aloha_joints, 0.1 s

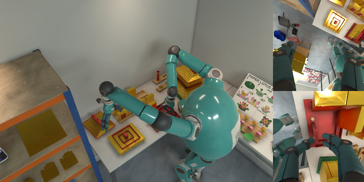R joints 122 34 -101 133 84 -68 146, 289 -27 896, 16 -7 -98, 91 -36 18, 20, tips 0 -19 145, 12 18 146, -12 18 146. L joints 3 142 17 64 -42 108 -93, 389 468 1274, 0 0 -100, 0 -100 0, 126, tips 0 75 145, 12 -74 147, -12 -74 147. Torso joints 455. Base. Camera -178 1034 2268, 40 -58 -71, -85 -53 -5
[0.048, 2.476, 0.298, 1.125, -0.741, 1.884, -1.618, 1.00, 0.000, 0.075, 0.145, 0.012, -0.074, 0.147, -0.012, -0.074, 0.147, 2.134, 0.591, -1.758, 2.320, 1.463, -1.194, 2.544, 0.16, 0.000, -0.019, 0.145, 0.012, 0.018, 0.146, -0.012, 0.018, 0.146, 0.455, 0.000, 0.000, 0.000]

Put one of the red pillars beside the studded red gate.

[0.048, 2.477, 0.299, 1.124, -0.740, 1.884, -1.617, 1.00, 0.000, 0.075, 0.145, 0.012, -0.074, 0.147, -0.012, -0.074, 0.147, 2.140, 0.692, -1.760, 2.336, 1.496, -1.186, 2.369, 0.16, 0.000, -0.019, 0.145, 0.012, 0.018, 0.146, -0.012, 0.018, 0.146, 0.455, 0.000, 0.000, 0.000]
